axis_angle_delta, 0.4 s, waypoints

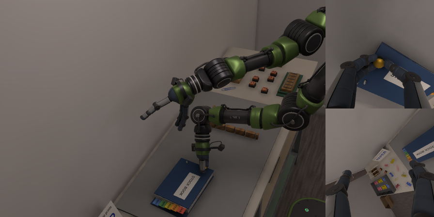R 609 484 430, 47 42 -78, -47 -62 -62, 126, tips 0 -75 145, 12 74 147, -12 74 146. L 547 322 65, 1 -4 -100, -35 94 -4, 13, tips 0 16 144, 12 -14 146, -12 -14 146. Base. Camera 97 1275 1243, 42 -65 -63, -88 -47 -10

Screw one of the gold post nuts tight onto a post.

right position: 0.0 0.0 0.0; thumb: 0.0 0.0 0.0; index: 0.0 0.0 0.0; middle: 0.0 0.0 0.0
left position: 0.6 0.0 0.0; rotation: 0.01 -0.01 -1.00 49.3; gripper: 0.0; thumb: 0.0 -1.6 -0.6; index: 0.0 1.4 -0.6; middle: 0.0 1.6 -0.7
base: 0.0 0.0 0.0
